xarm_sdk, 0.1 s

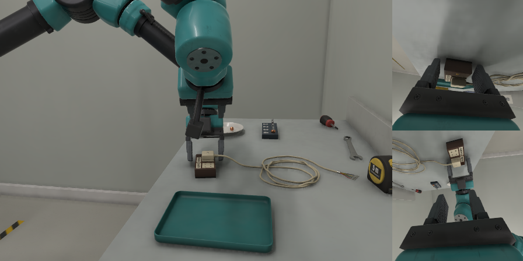R 684 -21 180, 16 69 -71, -97 23 1, 46. L 704 105 23, -10 -43 -90, 98 -22 -1, 68. Camera 557 -607 319, 17 94 -30, 98 -19 -4
right.set_servo_cartesian([684.2, -21.4, 179.8, 179.5, 45.1, -103.5])
right.set_gripper_position(414)
left.set_servo_cartesian([704.3, 104.8, 22.7, -179.6, 26.3, 77.6])
left.set_gripper_position(615)

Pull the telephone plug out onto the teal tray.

left.set_gripper_position(253)
